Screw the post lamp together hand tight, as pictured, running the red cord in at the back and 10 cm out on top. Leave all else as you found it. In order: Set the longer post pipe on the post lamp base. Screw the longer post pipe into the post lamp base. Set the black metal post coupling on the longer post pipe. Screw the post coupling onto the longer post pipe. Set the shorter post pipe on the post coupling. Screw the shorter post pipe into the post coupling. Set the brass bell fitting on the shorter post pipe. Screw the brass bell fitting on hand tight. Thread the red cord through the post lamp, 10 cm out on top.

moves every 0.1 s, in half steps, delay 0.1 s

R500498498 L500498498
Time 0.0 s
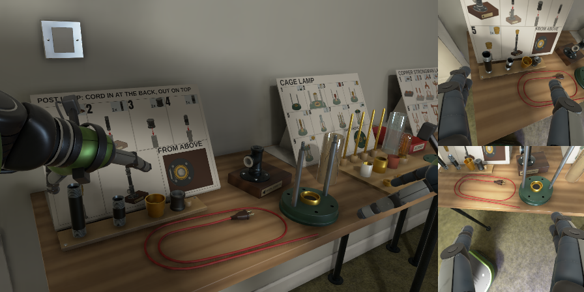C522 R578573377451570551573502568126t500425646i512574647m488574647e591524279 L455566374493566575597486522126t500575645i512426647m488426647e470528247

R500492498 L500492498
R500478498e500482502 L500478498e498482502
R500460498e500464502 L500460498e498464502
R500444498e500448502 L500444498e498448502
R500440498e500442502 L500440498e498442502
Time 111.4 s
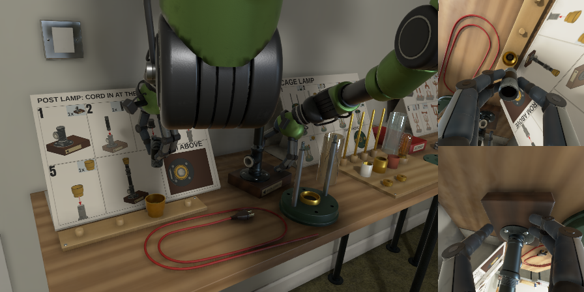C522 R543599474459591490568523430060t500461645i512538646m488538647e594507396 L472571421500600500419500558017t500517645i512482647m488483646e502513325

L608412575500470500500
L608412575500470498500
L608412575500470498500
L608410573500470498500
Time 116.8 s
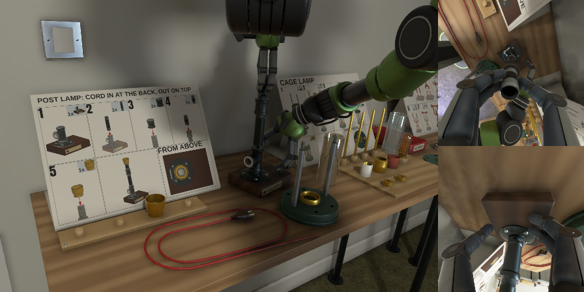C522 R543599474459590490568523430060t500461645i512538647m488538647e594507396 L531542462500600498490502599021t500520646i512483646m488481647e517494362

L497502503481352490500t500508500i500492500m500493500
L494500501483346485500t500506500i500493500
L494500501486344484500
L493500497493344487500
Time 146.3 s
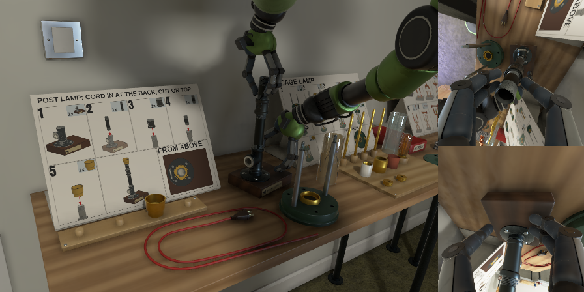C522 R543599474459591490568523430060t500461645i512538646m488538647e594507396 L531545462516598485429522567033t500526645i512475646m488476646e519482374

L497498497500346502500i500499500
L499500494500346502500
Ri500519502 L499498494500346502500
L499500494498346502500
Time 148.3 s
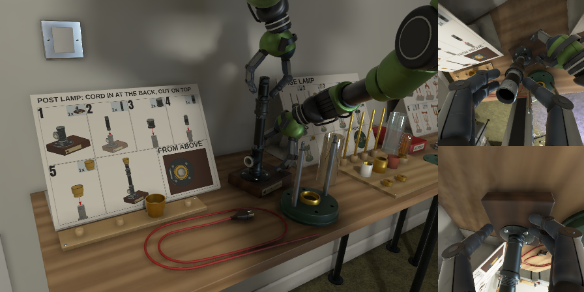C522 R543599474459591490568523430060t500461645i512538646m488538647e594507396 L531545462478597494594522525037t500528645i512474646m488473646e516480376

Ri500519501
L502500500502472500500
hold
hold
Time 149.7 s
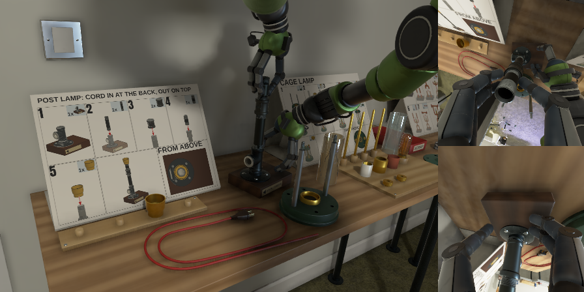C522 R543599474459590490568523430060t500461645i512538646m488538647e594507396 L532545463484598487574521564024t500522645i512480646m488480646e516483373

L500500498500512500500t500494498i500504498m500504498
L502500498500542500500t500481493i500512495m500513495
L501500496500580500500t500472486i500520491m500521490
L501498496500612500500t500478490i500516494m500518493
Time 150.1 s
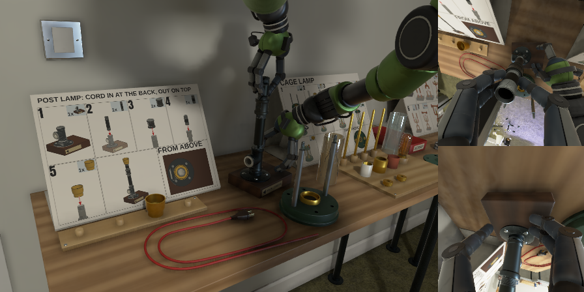C522 R543599474459591490568523430060t500461645i512538646m488538647e594507396 L532545462483598488578521559018t500519644i512484645m488484646e516483374

L501498494500632500500t500478490i500517493m500518492
L499498494498642498500t500476489i500519492m500520491
L499498494498648498500
Ri500519501 L497498495498648498500
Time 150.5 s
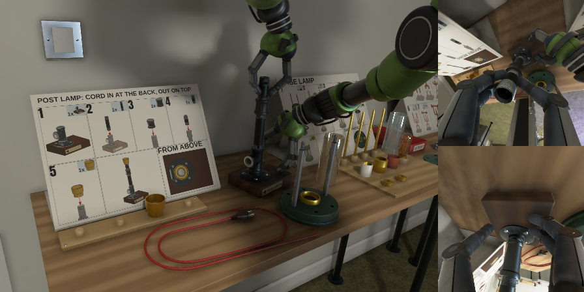C522 R543599474459590490568523430060t500461645i512538646m488538647e594507396 L532545462478598501598522500016t500518643i512485645m488484646e516479376

L496498493498648498500t500477489
Ri500519501 L494498493498648500500
L495498495498648500500
L493498495498650500500
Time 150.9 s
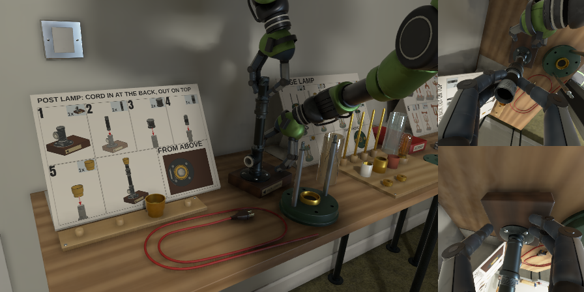C522 R543599474459590490568523430060t500461645i512538646m488538647e594507396 L532545462485598516569522430016t500518643i512485645m488484646e517472381

L493496497498650500500
L493496497498648500500
L494496499498648502500
L492498500498648502500
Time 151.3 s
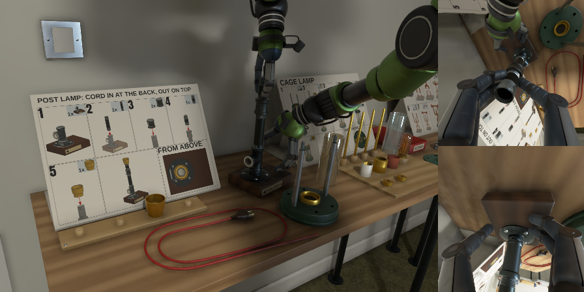C522 R543599474459590490568523430060t500461645i512538646m488538647e594507396 L531545462501598522498522402016t500518643i512485645m488484646e518467384

L494498501501650504500
L494498501501650504500
L495496503501650504500
L495496505501648504500
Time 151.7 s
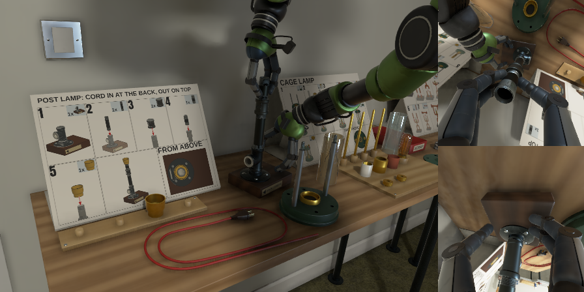C522 R543599474459591490568523430060t500461645i512538646m488538647e594507396 L531545462516598515429522433016t500518643i512485645m488484646e520469382

L497496505500648502500
L497498505500648502500
L499496504502642502500
L498498502502606502500
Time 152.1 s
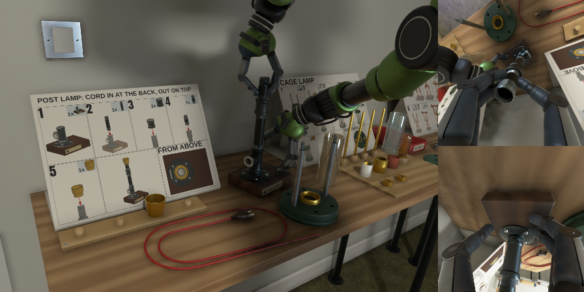C522 R543599474459591490568523430060t500461645i512538646m488538647e594507396 L531545462522598498402522504015t500518643i512485646m488485646e520476378

L498498500t500478490i500520491m500518492
L497498497500528502500i500522489m500515493
Lt500480491m500513494
hold
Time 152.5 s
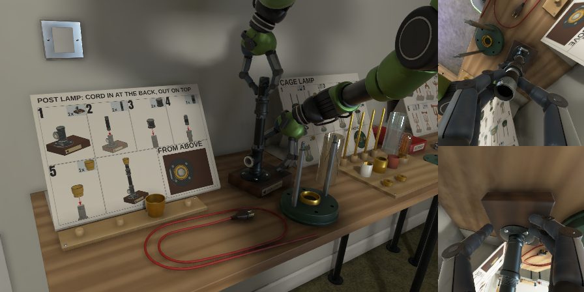C522 R543599474459590490567523430060t500461645i512538646m488538647e594507396 L531545463518598490414521546014t500517643i512482646m488488645e520479376

hold
Lt500485494i500517493m500509496
Lt500495498i500506498m500503499
Lt500501500i500499500m500499500
Lt500502500i500498500m500498500
Lt500503500i500498500m500497500
Lt500504500i500497500m500496500
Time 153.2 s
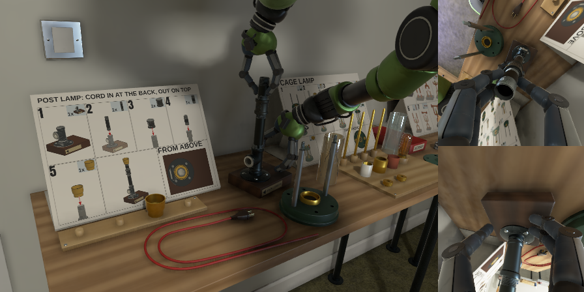C522 R543599474459590490567523430060t500461645i512538646m488538647e594507396 L531545463518598490414520548018t500519643i512480647m488486646e520480375

Ri500518501 Lt500514501i500488499m500482500
Lt500522502i500480500m500470500
Lt500522502i500480500m500470499
Lt500514501i500486500m500484500
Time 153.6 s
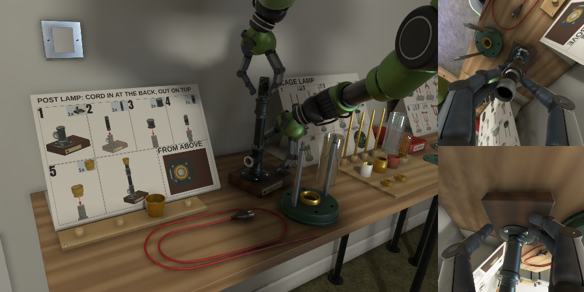C522 R543599474459591490568523430060t500461645i512538646m488538647e594507396 L531545463518598490414520548044t500532644i512470647m488470646e520480375

Lm500496500
hold
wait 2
L500496500
L500476500502502500500
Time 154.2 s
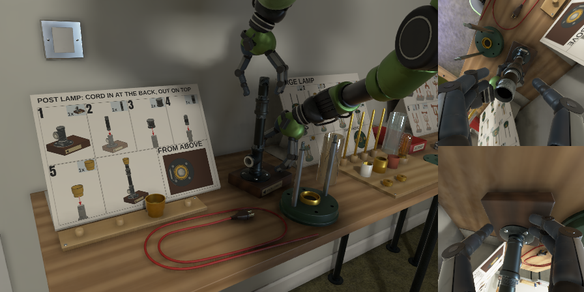C522 R543599474459591490568523430060t500461645i512538646m488538647e594507396 L531545462518598490414521547072t500545645i512456647m488455646e520480375

L500450498502506502500
Ri500518502 L497416497503510503500
L490396490503512503500
L456404466505516505500
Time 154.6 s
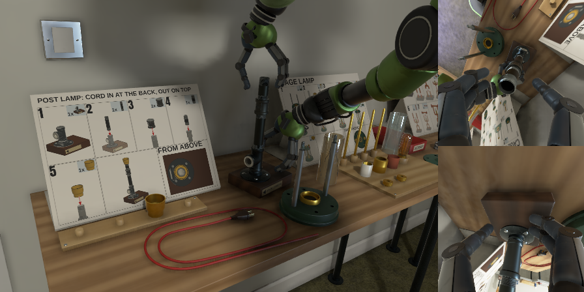C522 R543599474459591490568523430060t500461645i512538646m488538647e594507396 L531539462517598490415520550072t500545645i512456647m488455646e520481374

L420432439505518505500
L390476417506520507500
L376516408504520507500
Ri500519501 L381560411504520507500
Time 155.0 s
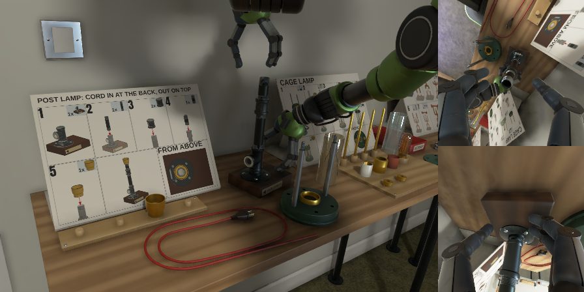C522 R543599474459590490568523430059t500461645i512538647m488538647e594507396 L521527456514599492420516558072t500545645i512456647m488455646e516490367

L390592417503520505500
L400614425503520505500
L405624428506518507500
L407628430506518507500
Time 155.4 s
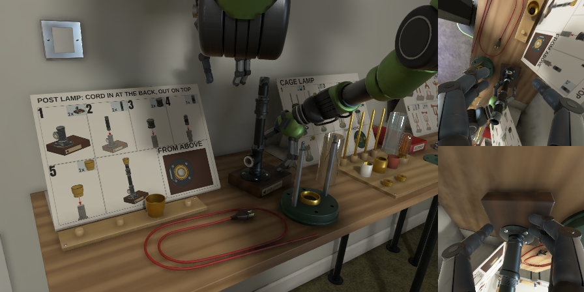C522 R543599474459591490568523430060t500461645i512538647m488538647e594507396 L503538443510599493426512566072t500545645i512456647m488455646e508502351

L407628428506518507500
L407628430506518507500
L407628430506518507500
L407628430506518507500
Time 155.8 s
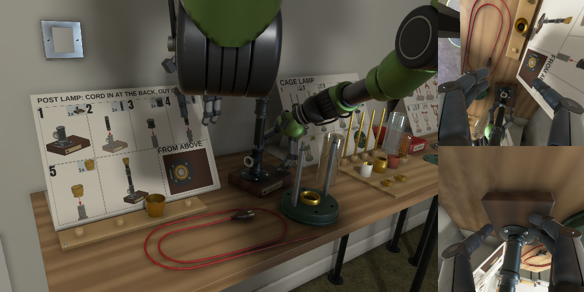C522 R543599474459591490568523430060t500461645i512538647m488538647e594507396 L489558432506600495433507574072t500545645i512456647m488455646e504510336

L412626431508518507500
L422620439507518505500
L436612450505516505500
L458594466505512505500
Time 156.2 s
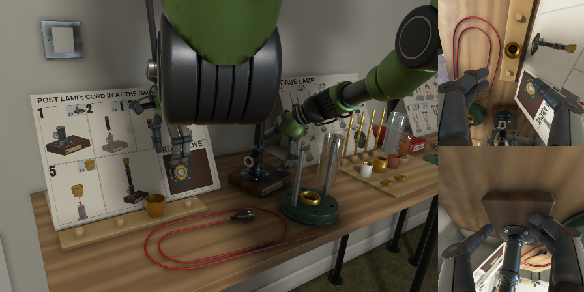C522 R543599474459591490568523430060t500461645i512538647m488538647e594507396 L475578422502600498440503580072t500545645i512456647m488455646e501514325

L475576481503510505500
L490552490503506503500
L497532497
Ri500519500
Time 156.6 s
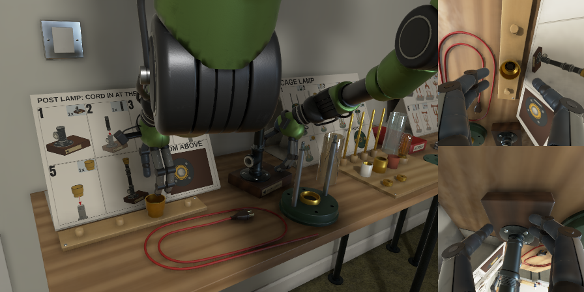C522 R543599474459591490568523430060t500461645i512538647m488538647e594507396 L469591417500600500445501584072t500545645i512456647m488455646e500514322

hold
hold
hold
hold
hold
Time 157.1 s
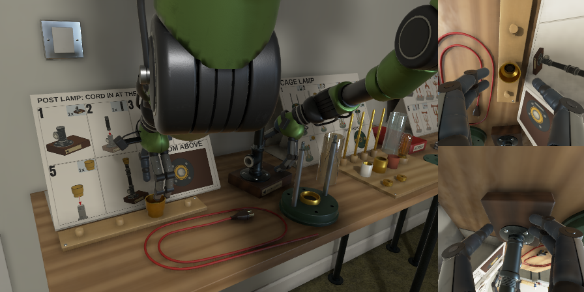C522 R543599474459591490568523430060t500461645i512539646m488538647e594507396 L469593417500600500446500584072t500545645i512456647m488455646e500514322

Ri500518501 L502500500
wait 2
L504522499500502500500t500491500i500508500m500509500
Ri500518502 L504542499t500488500i500512500m500512500
L504556499t500488500i500512500m500512500
L502556500t500488500i500512500m500512500
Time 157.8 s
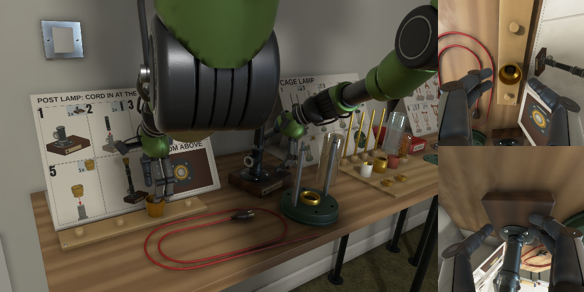C522 R543599474459591490568523430060t500461645i512538646m488538647e594507396 L469597417500600500446500584055t500537645i512464647m488464646e500514323

L502540500t500497500i500502500m500502500
Lt500486497i500510498m500510498
Lt500496500i500505500m500505500
Lt500488497i500509498m500509498
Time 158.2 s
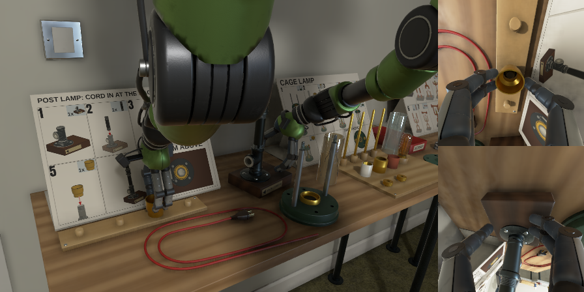C522 R543599474459591490568523430060t500461645i512538646m488538647e594507396 L469603417500600500446500584038t500527645i512471646m488472646e500513325

Lt500478492i500518495m500517496
Lt500473489i500522493m500520494
Lt500476491i500519494m500518495
Lt500478492i500520495
Lt500479493i500519495
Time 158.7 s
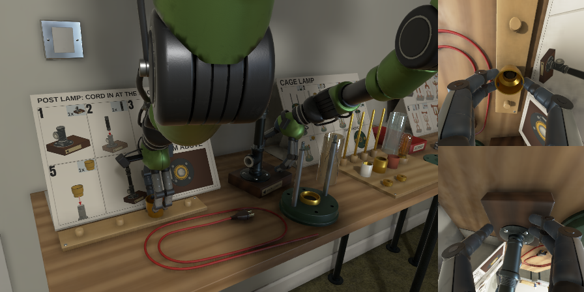C522 R543599474459591490568523430060t500461645i512538646m488538647e594507396 L469603417500600500446500584036t500526644i512472646m488473646e500513326

Lt500480493m500517495
Li500518495m500516496
Lt500481494
Li500517495
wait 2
L500498500i500517496m500515496
L500478500
L502450500
L507414505500496500500
L517388513500490500500t500482494
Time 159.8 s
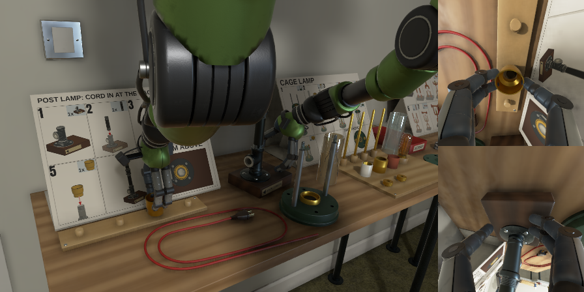C522 R543599474459591490568523430060t500461645i512538646m488538647e594507396 L469600417500600500446500584036t500526644i512472647m488473646e500514324

L537376529500478500500
L558374543500466500500
L575374556500456500500
L584374560500450500500
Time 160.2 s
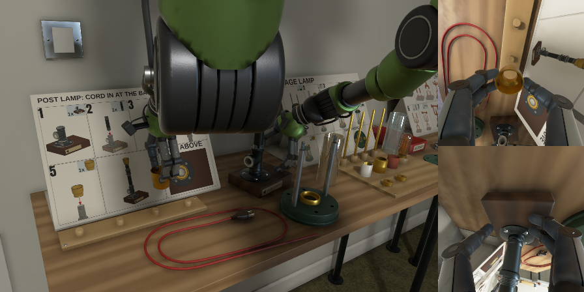C522 R543599474459591490568523430060t500461645i512538647m488538647e594507396 L474583420500600500439500579036t500526644i512472647m488473646e502514323

L587374563500446500500
L589376563500446500500t500483495i500516496
L589376565500446500500
L589376565500446500500
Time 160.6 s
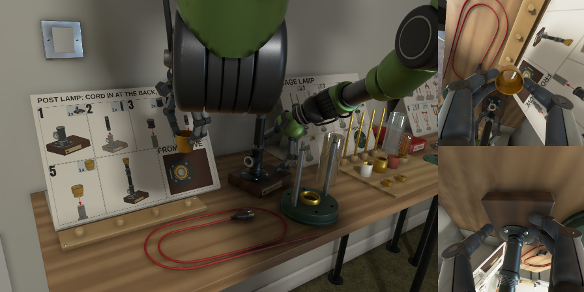C522 R543599474459591490568523430060t500461645i512538647m488538647e594507396 L486563430500600500420500560036t500526644i512472647m488473646e505511333

L589376565498446500500m500514497
L589374563498448498500
L589374563498448498500
L589376563500448500500m500514496
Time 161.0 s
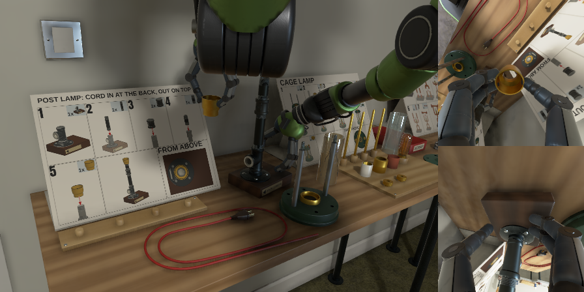C522 R543599474459591490568523430060t500461645i512538647m488538647e594507396 L500545440500600500406500534036t500526645i512472647m488473646e510504349

L592384566500446500500
L596398570500446500500
L601434571500448500500t500484496i500515496
L599470571500454500500
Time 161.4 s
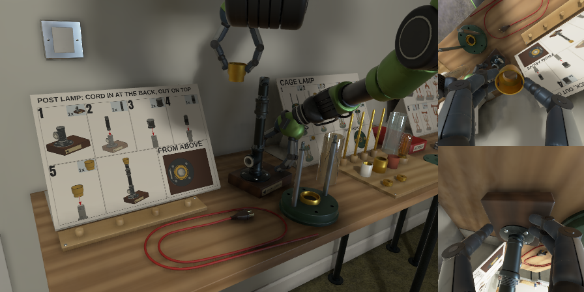C522 R543599474459591490568523430060t500461645i512538647m488538647e594507396 L514527450500600500400500506036t500526645i512472647m488473646e517491366

L584498560500462500500
L567508545500472500500
L543508528500482498500t500485495i500514496m500512497
L526504515500490498500
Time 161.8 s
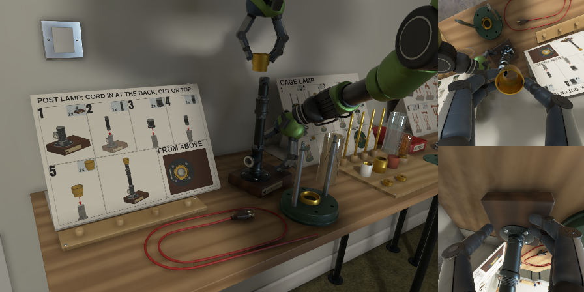C522 R543599474459591490568523430060t500461645i512538647m488538647e594507396 L528524460499600500401499484036t500526645i512472647m488473646e525473379

Lt500486496i500513496
hold
hold
hold
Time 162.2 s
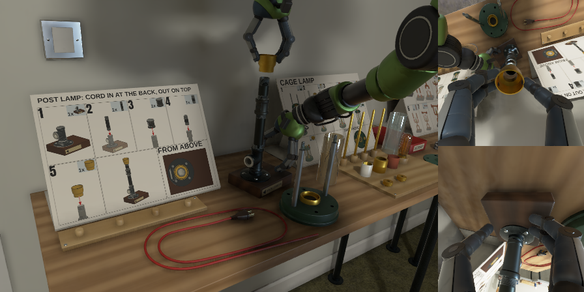C522 R543599474459591490568523430060t500461645i512538647m488538647e594507396 L532524462500600500402500480036t500526645i512472646m488473646e527467382

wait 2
L498500498
Ri500519501
L496500499
hold
L498500498
hold
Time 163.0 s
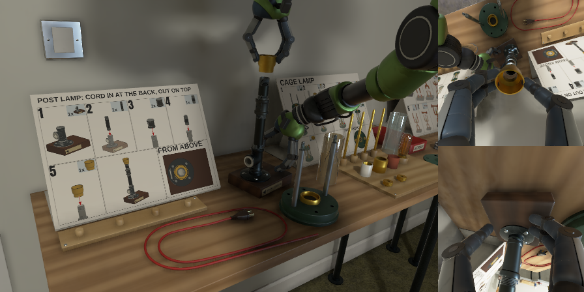C522 R543599474459591490568523430060t500461645i512538646m488538647e594507396 L531524462500600500402500480036t500526645i512472646m488473646e527467382

hold
L497508497
L495516497502500500500
L495520497
L498518498
L498516500
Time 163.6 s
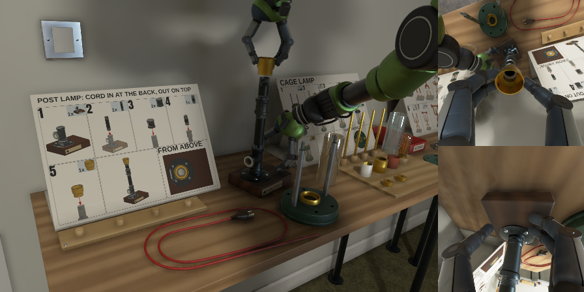C522 R543599474459591490568523430060t500461645i512538646m488538647e594507396 L531526462500600500402500480036t500526645i512472646m488473646e526468382

L500514500500502500500
L500508500500514500500
L498504498500534502500
L498504498500564500500
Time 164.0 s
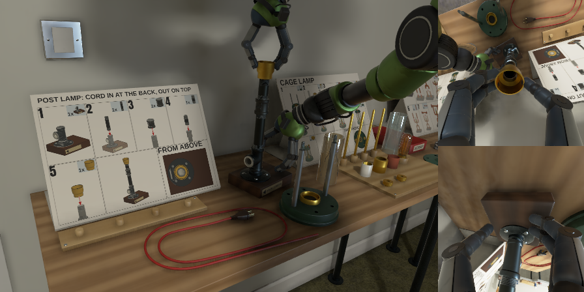C522 R543599474459590490568523430060t500461645i512538646m488538647e594507396 L531528462500600501402501481036t500526645i512472646m488473646e526468382

L498504498500590500500t500485496i500514497
L498504500500608500500
L498504498500616502500
L500504498500620502500
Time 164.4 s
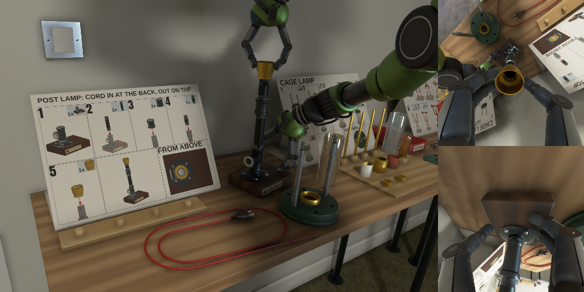C522 R543599474459591490568523430060t500461645i512538646m488538647e594507396 L531528462501600500402501521036t500526645i512472646m488473646e525478375

L500504498500620502500
L500504500502622502500
L500504500502622502500
L500504498502622500500
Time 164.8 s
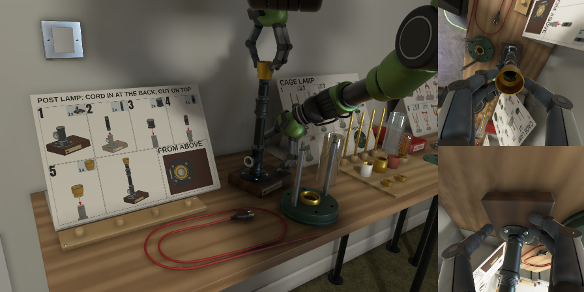C522 R543599474459590490568523430060t500461645i512538646m488538647e594507396 L531528463501600499434501575036t500526645i512473646m488473646e522488367

L500502498502616500500
L498492498502584500500
L498484500502550500500
L498484500
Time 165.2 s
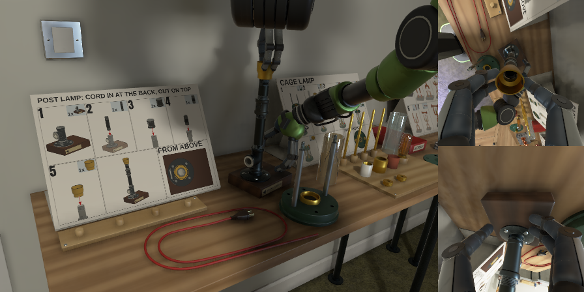C522 R543599474459591490568523430060t500461645i512538646m488538647e594507396 L531528462500600499488501599036t500527645i512473646m488473646e518493363

L498484500t500486496i500512497m500511497
Li500511497m500510497
Lt500487496
hold
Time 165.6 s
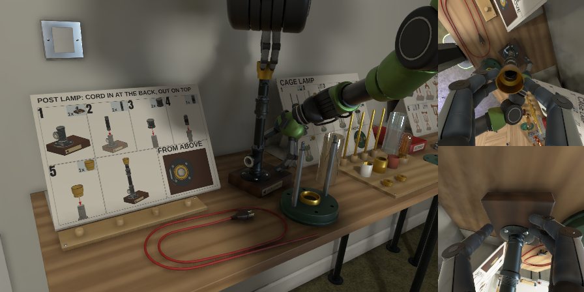C522 R543599474459590490567523430060t500461645i512539646m488538647e594507396 L531528462500600499498501600037t500527645i512473647m488473646e517494363

Ri500518501 Li500510497m500509497
L498488500t500490498i500508498m500507498
L498494498502496502500t500497499i500503499m500502499
L498500498502486502500t500501500i500499500m500499500
L497502497502454502500t500502500i500498500m500498500
L499504496500418500500t500503500i500496500m500497500
L500504498500388500500t500504500i500495500m500496500
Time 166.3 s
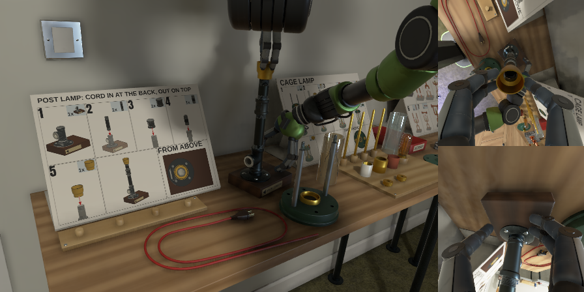C522 R543599474459591490568523430060t500461645i512538646m488538647e594507396 L531528462500600500490500600040t500530646i512472647m488472646e517493362

Ri500518501 L500504500500374500500t500504500
L500502502500368502500
L498500502500366502500t500501500
L500500502501366504500m500499500
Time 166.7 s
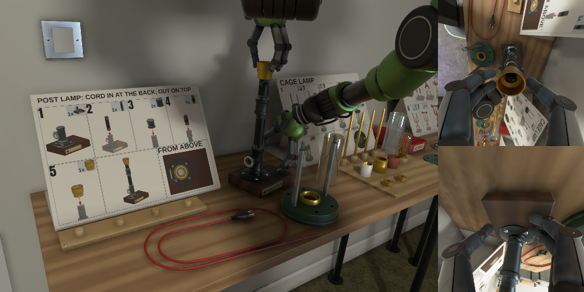C522 R543599474459591490568523430060t500461645i512538646m488538647e594507396 L531529462501600499434501575049t500534646i512467647m488468646e522489367

L498500500501366504500
L498500500501366504500
L498498498500372502500
L495496497500406502500
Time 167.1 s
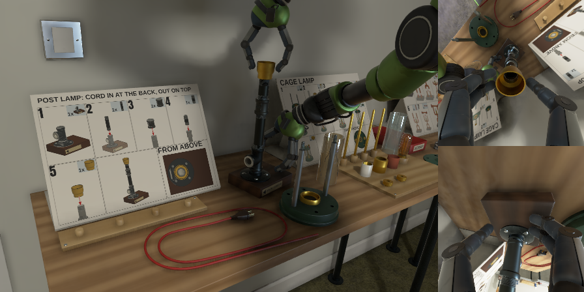C522 R543599474459591490568523430060t500461645i512538646m488538647e594507396 L531529462501600500401501513049t500534646i512467647m488467646e526476377

L495496497500444502500
hold
hold
hold
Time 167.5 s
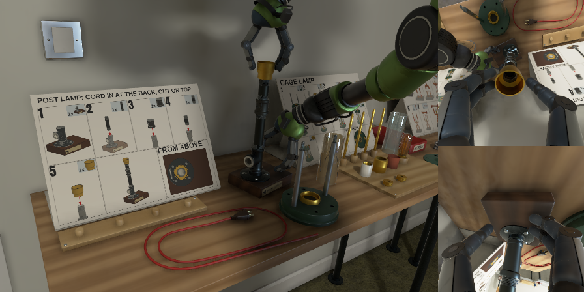C522 R543599474459591490568523430060t500461645i512538646m488538647e594507396 L531529462500600500404500472049t500534646i512467647m488467646e527465383

Ri500517501 L500500498
Lt500495500i500504500m500504500
L500500498500502500500i500505500m500505500
L500500498500504500500t500495500i500505500
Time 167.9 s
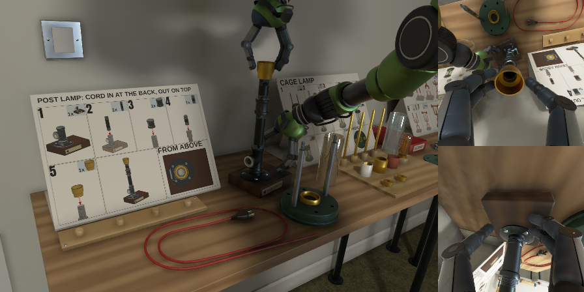C522 R543599474459591490568523430060t500461645i512538646m488538647e594507396 L531529462500600500404500471046t500532646i512469647m488469646e527464384

Lt500497499i500502499m500502500
L500500498500504500500t500491497i500507498m500506498
L500500498500504500500t500484495i500512497m500512497
L500500500500510500500t500483495i500514497m500513497
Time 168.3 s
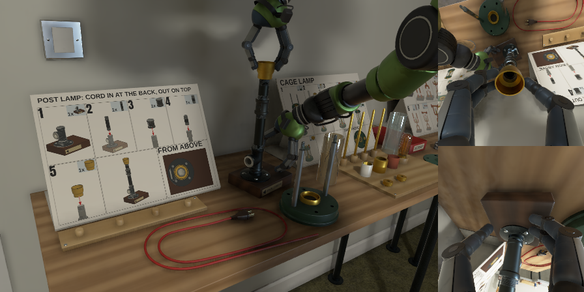C522 R543599474459590490568523430060t500461645i512538646m488538647e594507396 L531529462500600500404500473039t500528645i512472646m488472646e527465383

L500498500500540500500t500483495i500514497m500514497
L500498500500576500500t500484495
Ri500518502 L500500500500608500500m500512497
L500500498500624500500t500485496i500512497
